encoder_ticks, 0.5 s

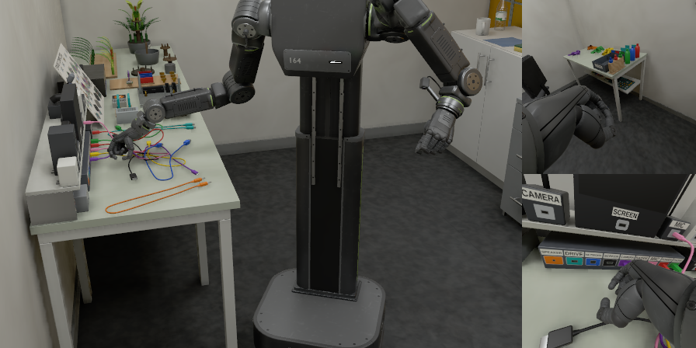R joints -33 13 59 90 33 -38 43, 158 -653 41, 46 0 -89, 0 -100 0, 9, tips 15 24 91, 14 55 92, 6 37 62, -8 34 55, -18 32 50. L joints 120 -4 136 127 -63 -78 -111, 419 303 261, 4 -50 -87, -100 -9 0, 0, tips 14 -36 90, 16 -46 91, 5 -37 57, -8 -35 51, -18 -34 46. Torso joints 822. Base. Camera 1820 343 827, -87 -27 -41, -28 96 -3
1670,2201,2719,3074,2427,1613,2540,9,15,24,91,14,55,92,6,37,62,-8,34,55,-18,32,50,3409,2008,3597,3496,1332,1159,786,0,14,-36,90,16,-46,91,5,-37,57,-8,-35,51,-18,-34,46,822,0,0,2048

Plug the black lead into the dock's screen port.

1520,2333,2588,2985,3009,1685,1961,9,14,24,91,14,55,92,6,37,63,-8,34,56,-18,32,51,3407,2009,3598,3495,1333,1159,785,0,15,-38,89,16,-44,91,5,-37,57,-8,-35,51,-18,-34,46,822,0,0,2048
